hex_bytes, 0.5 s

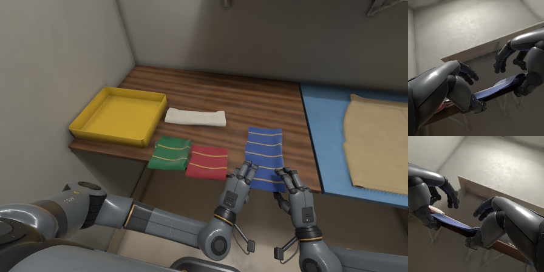R 234 537 255, -21 43 88, 8 -89 45, 57, tips 17 10 124, 27 83 125, 6 84 124, -13 41 67. L 149 536 275, 53 42 74, -6 88 -46, 56, tips 17 -11 123, 27 -84 125, 6 -83 124, -13 -40 67. Base. Head 11 50. Camera 546, 0 77 64, 100 0 0

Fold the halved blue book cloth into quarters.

81D84E7B38008008008FA8018308017FB7AD80080079E8008008008008217B47B5800800800ADE8047547E67F48777F280086F7EC8008007E5800800800800800
